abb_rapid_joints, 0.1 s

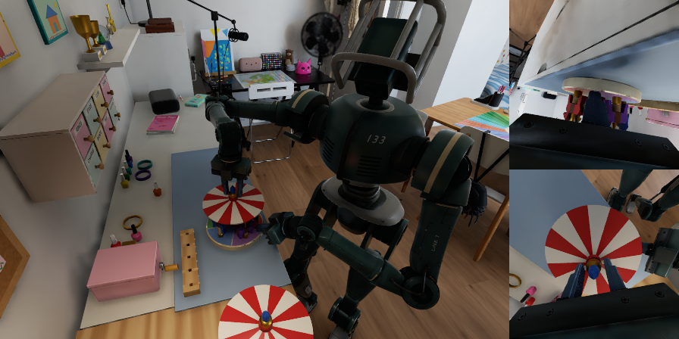R joints 90 63 -80 124 -84 98 34, 365 -241 174, -1 0 -100, -48 88 0, 36. L joints 32 15 -66 111 -136 53 -9, 330 -156 45, 12 -82 -56, 99 14 1, 0. Torso joints 412. Base. Camera 795 296 744, -57 -58 -58, -71 70 -1
T_ROB_R: MoveAbsJ [89.7,62.6,-80.4,124.4,-84.4,97.8,33.8], vmax, fine, tool0;
T_ROB_R: g_MoveTo 35.6;
T_ROB_L: MoveAbsJ [31.6,14.9,-66.1,111.5,-136.4,52.5,-8.8], vmax, fine, tool0;
T_ROB_L: g_MoveTo 0.0;
Set_torso [411.9];
Set_base [0.0,0.0,0.0];

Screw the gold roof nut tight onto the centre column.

T_ROB_R: MoveAbsJ [89.1,62.5,-79.6,124.3,-84.5,98.3,19.6], vmax, fine, tool0;
T_ROB_L: MoveAbsJ [31.6,14.8,-66.4,110.9,-136.4,53.1,-8.8], vmax, fine, tool0;
